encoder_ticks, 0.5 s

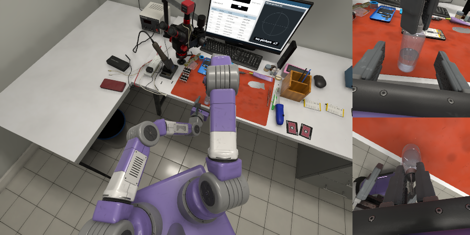R joints 7 53 -37 72 14 52 147, 511 -425 107, 0 0 -100, -5 -100 0, 18. L joints -26 102 27 68 -11 -49 139, 479 -391 70, 66 -73 -17, -74 -67 0, 80. Torso joints 216. Camera 30 -24 885, 45 -18 -88, -37 -93 0
2123,2646,1631,2871,2206,2636,3719,18,1753,3208,2354,2822,1922,1487,3628,80,216

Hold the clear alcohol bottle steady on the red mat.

2123,2647,1631,2871,2206,2636,3720,36,1697,3315,2373,2557,1885,1628,3674,72,216
